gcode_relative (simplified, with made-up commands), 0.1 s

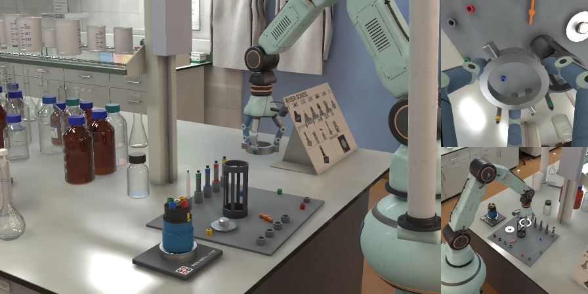R 451 -81 1006, -1 0 -100, 74 68 0, 73, tips 0 -45 146, 39 22 146, -39 23 146. Base. Camera -303 1311 1446, 52 -81 -27, -84 -54 1

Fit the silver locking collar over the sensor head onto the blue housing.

G91 G1 X0.5 Y13.3 Z5.9 A-0.2 B-0.2 C4.2 S58.6
